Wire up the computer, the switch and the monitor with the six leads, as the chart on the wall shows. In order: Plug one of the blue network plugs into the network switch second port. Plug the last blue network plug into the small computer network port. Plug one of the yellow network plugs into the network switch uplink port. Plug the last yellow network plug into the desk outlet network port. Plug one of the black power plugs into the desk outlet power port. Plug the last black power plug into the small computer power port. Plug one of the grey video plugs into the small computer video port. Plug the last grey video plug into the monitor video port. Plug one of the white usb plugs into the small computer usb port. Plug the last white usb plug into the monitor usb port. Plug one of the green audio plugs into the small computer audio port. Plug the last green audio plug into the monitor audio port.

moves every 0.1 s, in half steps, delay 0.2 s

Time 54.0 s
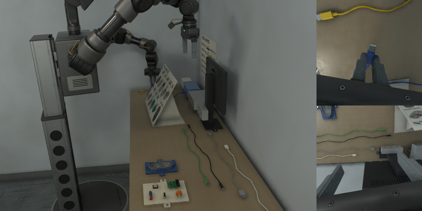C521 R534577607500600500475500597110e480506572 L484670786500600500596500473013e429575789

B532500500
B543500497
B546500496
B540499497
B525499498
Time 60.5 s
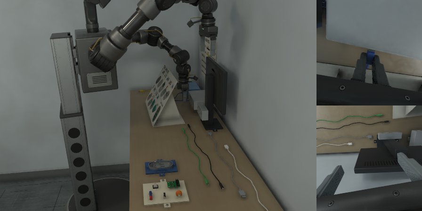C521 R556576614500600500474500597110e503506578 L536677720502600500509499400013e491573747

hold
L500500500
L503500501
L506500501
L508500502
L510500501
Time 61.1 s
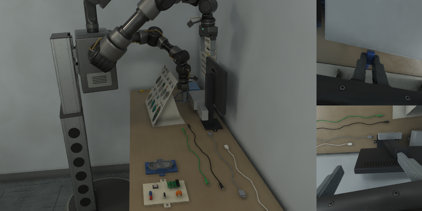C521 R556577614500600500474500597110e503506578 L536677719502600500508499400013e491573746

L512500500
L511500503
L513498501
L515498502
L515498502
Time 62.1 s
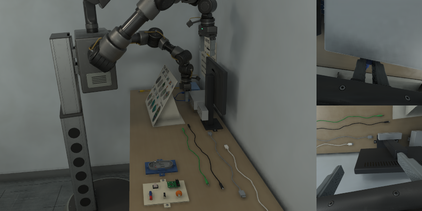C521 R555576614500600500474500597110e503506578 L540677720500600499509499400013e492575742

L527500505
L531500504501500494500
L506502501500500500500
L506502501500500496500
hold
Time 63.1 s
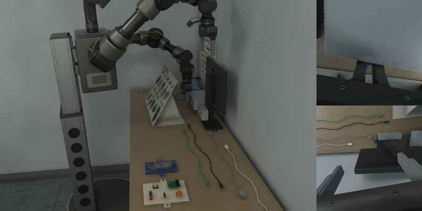C521 R556576614500600500474500597110e503506578 L541677720499600499508499400013e492575741

hold
hold
L500500500
hold
hold
hold
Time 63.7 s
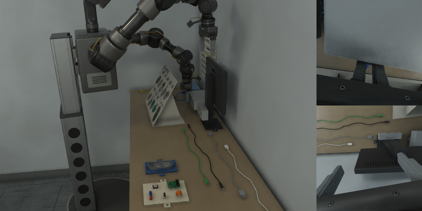C521 R556576614500600500474500597110e503506578 L541677720499600499508499400013e492575741

L500500500500500500510
hold
hold
hold
hold
L501488502501500497500
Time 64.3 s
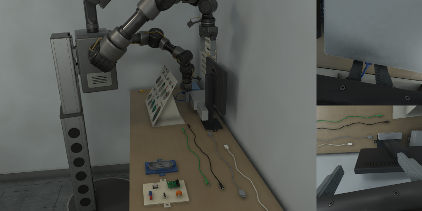C521 R556577614500600500474500597110e503506578 L541677720499600499508499400023e492575741

L504474502501500494500
L503466508
L499468513
L492474524
L486478537
L478486559501502502500
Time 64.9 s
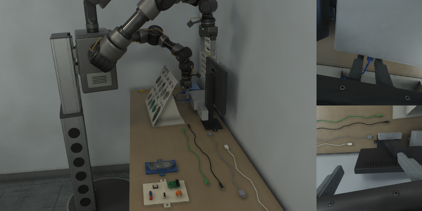C521 R556577614500600500474500597110e503506578 L541672721502600500508500400023e491570745

L470492580
L461496600502504503500e463496573
L454496611502504503500e454500581
L450498612502506503500e453496575
L447496604502506503500e450492571
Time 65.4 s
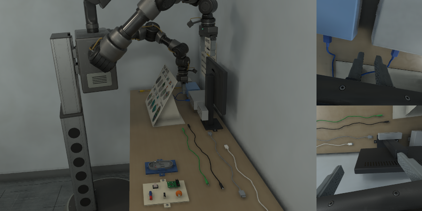C521 R556577614500600500474500597110e503506578 L535668737501600501506501400023e486567758

L445492596503506505500e448498571
L441492587503504505500
L441490580503506505500
L442494572503506505500
L450496560503504505500
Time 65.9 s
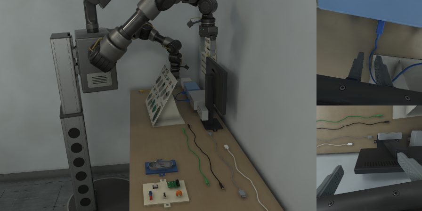C521 R556577614500600500474500597110e503506578 L522667763498600503501503400023e473566776

L461498546502504503500
L477500527502502503500
hold
L498500501
hold
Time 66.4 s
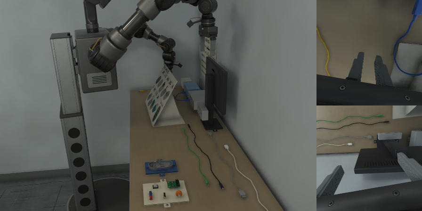C521 R556576614500600500474500597110e503506578 L512666776495600505497505400023e464564785

hold
B499500502
B493500514
B485500532
R495496503 L494498502 B479499546
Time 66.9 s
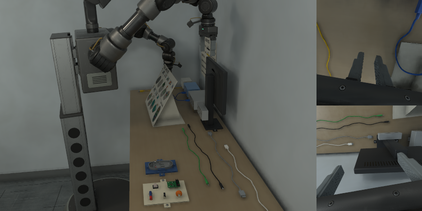C521 R556577614500600500474500597110e503506578 L511666777494600506498505400023e464564784

R490492506 L490498504 B477499550
B479499544
B487500527
hold
R514508491 L513500494
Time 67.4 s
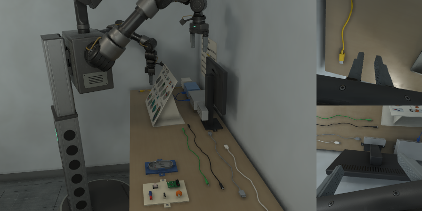C521 R548576635500600499460501592110e503506592 L480666789494600504513505401023e433564789

R508506495
hold
hold
hold
hold
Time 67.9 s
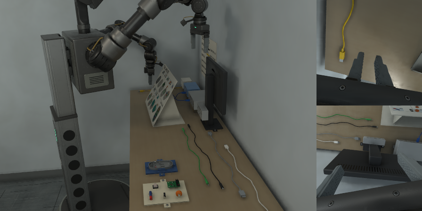C521 R549577636500600500459500591110e502506592 L478666789493600505514505401023e430564789

hold
hold
hold
hold
L485500517501502502500
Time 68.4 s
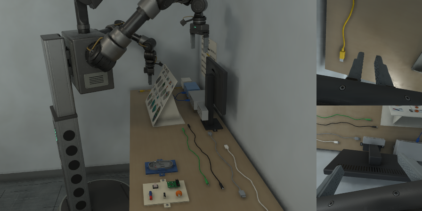C521 R549577636500600500459500591110e502506592 L478666789493600505514505401023e430564789

L469500536e472504515
Re500500500 L447498559500502504500e455510526
L434498572500504507500
L443498567
L459502547502504503500
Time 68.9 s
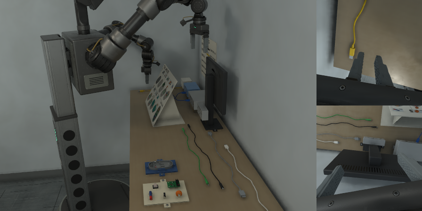C521 R549577636500600500459500591110e502507593 L471666797491599505513506401023e425565792

L480498524
hold
hold
hold
hold
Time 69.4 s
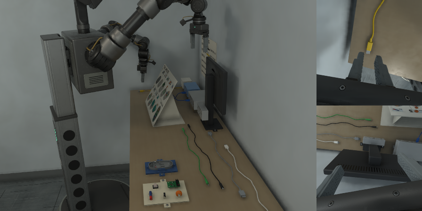C521 R549577636500600500459500591110e502506592 L463666806489599506510507401023e419565795

L498522501500498500500
L496544500498496501500
L494564502498496501500
L495570503500496500500e505556497
L493568504e501556497
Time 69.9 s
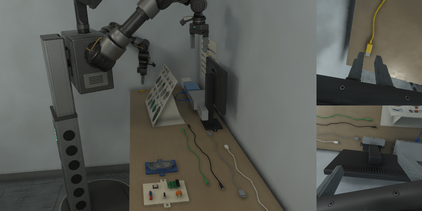C521 R549576636500600500459500591110e502506592 L463670806489599506512507401023e420568795

L492556503
L494540502
L497526499
L498512501
hold
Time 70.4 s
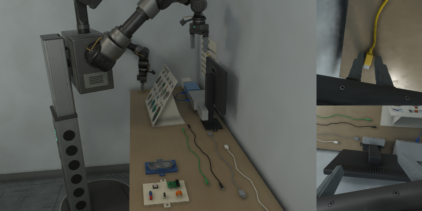C521 R549576636500600500459500591110e502506592 L462685807488599505513507401023e421579794

hold
L500500500500500500477
hold
hold
hold
hold
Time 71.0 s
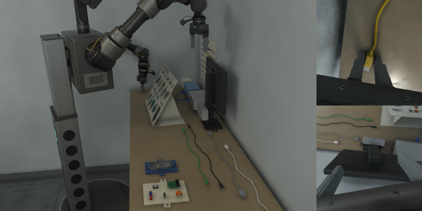C521 R549576636500600500459500591110e502506592 L461686807488599505513507401014e421580794

hold
L496484498499502498500
L491466494497502499500
L486442490494502499500
L480424484493504500500
L477406482493504500500
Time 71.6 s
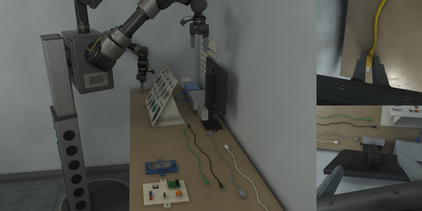C521 R549577636500600500459500591110e502506592 L461684807489599505512506401013e419578795

L473394479494502502500
L472388478494500502500
L471386476496498500500e455430507
L471384476496494500500e456420502
L470386474498492501500e462418496
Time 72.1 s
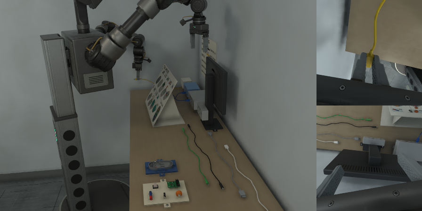C521 R549576636500600500459500591110e502506592 L454658802490599500510501401013e408565800

L469386473498488501500e459416491
L466388469499482503500e461418487
L467390462499472503500e458416482
L465394456498462501500e458422479
L465402449498450501500e454432479
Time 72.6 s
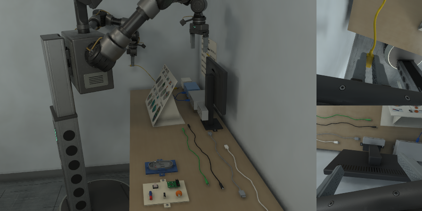C521 R549576636500600500459500591110e502506592 L447630795490600498521500402013e396545799

L467412448498440501500e456442478
L481442458499432503500e472458482
L499472472498426501500e487482491
L521510492498424501500e507506503
L535536506498424501500e520522509
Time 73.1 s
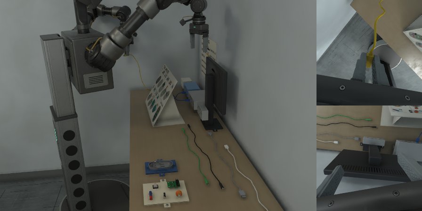C521 R548576636500600500459500591110e502506592 L440610784492600494564500423013e385529794

L544554517498424501500
L547562522500426500500
L548564524502428499500
L547564522502428499500
L543556520501434497500
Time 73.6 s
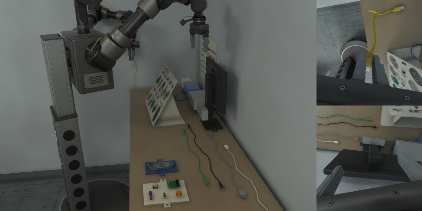C521 R549577636500600500459500591110e502506592 L448619786496599489596501471013e391534796

L537548517501444497500
L527534513502460499500
L520522509502474499500
L509510504500486500500
L503504501
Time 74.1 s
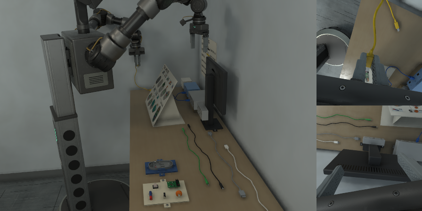C521 R549576636500600500459500591110e502506592 L458632791502599490597500524013e398543798

hold
hold
B502500495
B508500481
L503500498 B515499462
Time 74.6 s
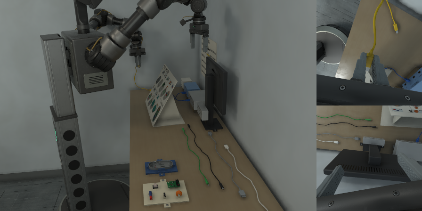C521 R549576636500600500459500591110e502506592 L459633791503599490596500528013e399544798

R507504496 B521499446
B523499440
B522499444
L499498498 B516499457
L494498502501500497500 B508499477
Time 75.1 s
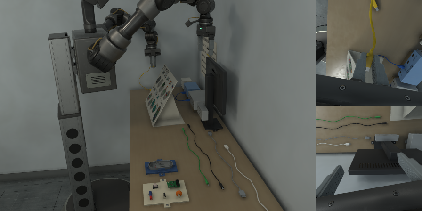C521 R555577615500600500473500596110e502506581 L490634782501599489599501513013e427544798

L490498504
R493494507
hold
hold
hold
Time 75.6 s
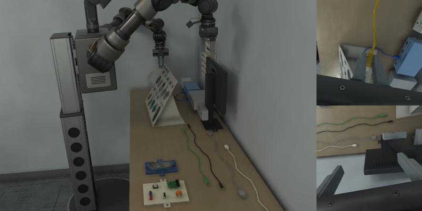C521 R555576606500600500479500598110e501506573 L501633777501599490600499507013e443544797

hold
hold
hold
L498500501
hold
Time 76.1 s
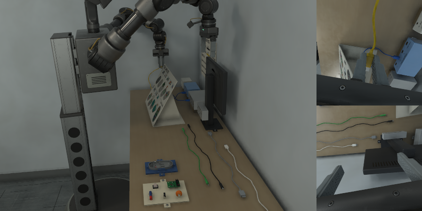C521 R555576607500600500479500598110e501506574 L501633777501599490600500507013e443544797

L502500499 B500500500
L506508498500490500500
L513518499500478500500e509526504
L526536500500460500500
L539552502500444500500
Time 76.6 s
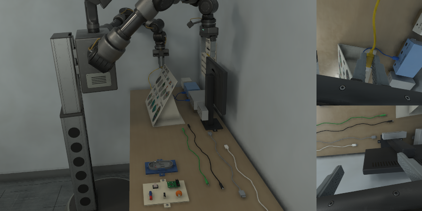C521 R555576607500600500479500598110e501506574 L501634777502599490599500512013e443545797

L546564502499432498500
L549566500499428498500
L548564501499426498500
L546560502499428498500
L546558502499426498500
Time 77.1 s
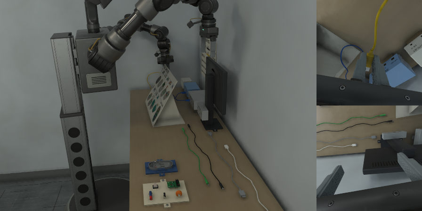C521 R556576607500600500479500598110e501506574 L511648777506599491581500559013e450555796

L545554500500426500500e541534479
L542554499500428500500
L542554499502428499500
L540560500502432499500
L543564501501440497500
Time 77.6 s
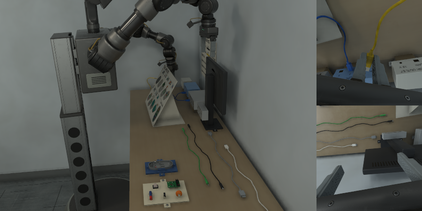C521 R555576607500600500479500598110e501506574 L522663777510599496530500595013e460565791

L536560501499460498500
L530548502500478500500
L517526501
L507510500
hold
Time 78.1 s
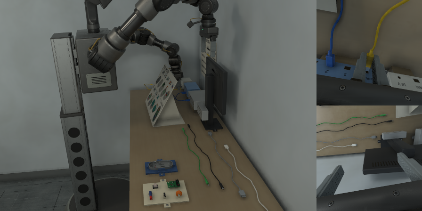C521 R556576607500600500479500598110e501506574 L531676777511599501493500600013e469577784

hold
hold
hold
L503498501
L504498500
L507498500
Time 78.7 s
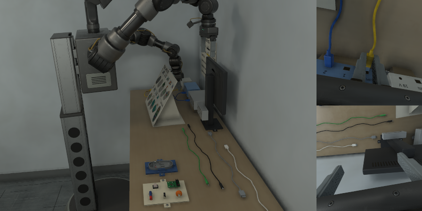C521 R555576607500600500479500598110e501506574 L532677777511599501493500600013e470578783

L510500501
L510500501
L510500501
L510500501
L513500501
